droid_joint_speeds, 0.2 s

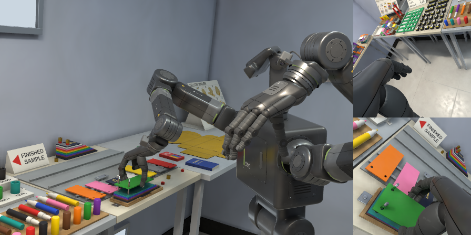R joints 123 29 -114 120 78 -96 135, 448 -152 62, 0 0 -100, 67 -74 0, 53, tips 15 12 125, 24 81 125, 6 81 125, -10 43 56, -22 42 50. L joints 19 112 24 88 110 -89 7, 382 494 354, 0 0 -100, -100 0 0, 96, tips 15 12 123, 21 -106 124, 4 -106 125, -13 -107 122, -28 -104 102. Torso joints 213. Base. Camera 788 1195 556, -32 -93 -19, -95 31 10

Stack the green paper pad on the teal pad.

[-0.10, -0.02, -0.08, 0.01, -0.11, 0.06, 0.08, 0.60, -0.006, -0.031, 0.005, 0.001, 0.017, 0.003, 0.001, 0.015, 0.003, 0.000, 0.000, 0.000, 0.000, 0.000, 0.000, 0.00, 0.00, 0.00, 0.00, 0.00, 0.00, 0.00, 0.00, 0.000, 0.000, 0.000, 0.000, 0.000, 0.000, 0.000, 0.000, 0.000, 0.000, 0.000, 0.000, 0.000, 0.000, 0.000, 0.000, 0.000, 0.000, 0.00]
